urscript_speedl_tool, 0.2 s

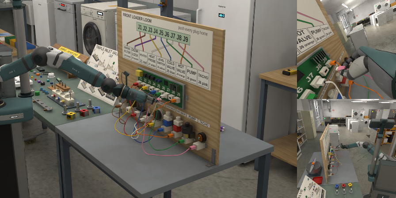R 28 733 2076, 79 42 44, 48 2 -88, 5, tips 16 32 124, 17 60 125, 6 45 62. Base. Camera 995, 0 33 94, 100 1 0

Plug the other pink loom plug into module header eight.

speedl(in_tool([0.024, -0.008, 0.084, 0.04, 0.00, -0.02]), a=5)
rq_move(255)
set_thumb([0.000, 0.000, 0.000])
set_index([0.000, 0.000, 0.000])
set_middle([0.000, 0.000, 0.000])
set_base([0.000, 0.000, 0.00])
